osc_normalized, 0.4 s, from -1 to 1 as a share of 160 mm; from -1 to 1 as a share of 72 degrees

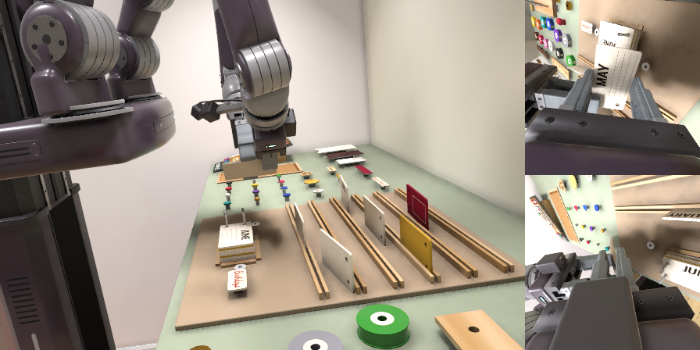R 331 -104 145, 2 71 -70, -1 -70 -71, 14. L 294 -78 134, -2 -70 -71, 1 71 -70, 55. Base. Camera 275 -832 292, 5 97 -23, 99 -9 -12

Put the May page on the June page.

[0.024, -0.170, 0.099, -0.028, 0.043, -0.045, 0.69, -0.002, -0.009, 0.000, 0.005, 0.017, 0.010, -0.09, 0.000, 0.000, 0.000]
